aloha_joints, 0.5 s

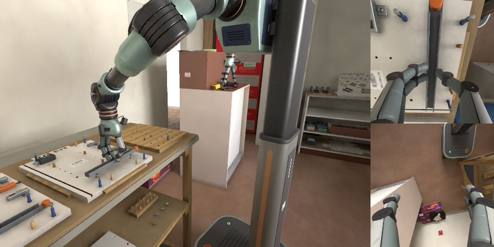R joints -16 87 130 78 -80 -50, 351 -380 280, 0 0 -100, 0 100 0, 126, tips 0 -75 146, 12 74 147, -12 74 147. L joints -31 65 94 64 -61 16, 293 532 67, -2 -2 -100, -98 -22 2, 15, tips 0 16 145, 12 -16 146, -12 -16 146. Torso joints 900. Base. Camera -333 864 393, 63 -72 -29, -76 -65 0
[-0.543, 1.136, 1.638, 1.121, -1.070, 0.284, 0.12, 0.000, 0.016, 0.145, 0.012, -0.016, 0.146, -0.012, -0.016, 0.146, -0.272, 1.525, 2.262, 1.362, -1.391, -0.867, 1.00, 0.000, -0.075, 0.146, 0.012, 0.074, 0.147, -0.012, 0.074, 0.147, 0.900, 0.000, 0.000, 0.000]

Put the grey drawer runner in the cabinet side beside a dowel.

[-0.682, 1.223, 1.682, 1.125, -0.848, 0.366, 0.00, 0.000, -0.020, 0.123, 0.012, 0.015, 0.129, -0.012, 0.015, 0.129, -0.273, 1.525, 2.261, 1.362, -1.390, -0.868, 1.00, 0.000, -0.075, 0.146, 0.012, 0.074, 0.147, -0.012, 0.074, 0.147, 0.900, 0.000, 0.000, 0.000]
